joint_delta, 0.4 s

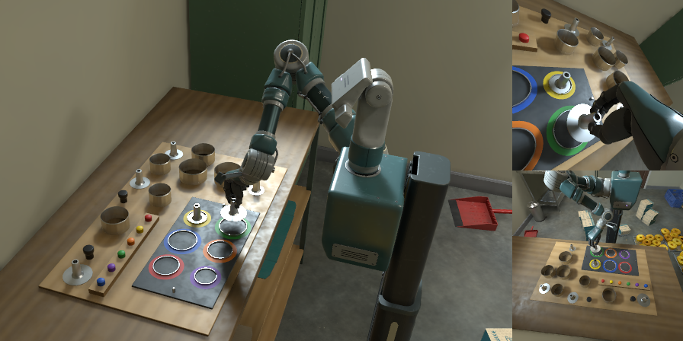R joints -59 143 45 138 -114 86 -34, 405 -163 101, -1 -1 -100, 69 -72 0, 11, tips 15 32 124, 24 60 125, 6 57 125, -10 42 56, -22 42 51. Torso joints 693. Base. Camera 20 1081 1135, 21 -79 -58, -96 -28 4

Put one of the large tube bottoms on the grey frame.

R454541497485476496547489t501508498i499493498m500498499r500500500l500500500 B500500500
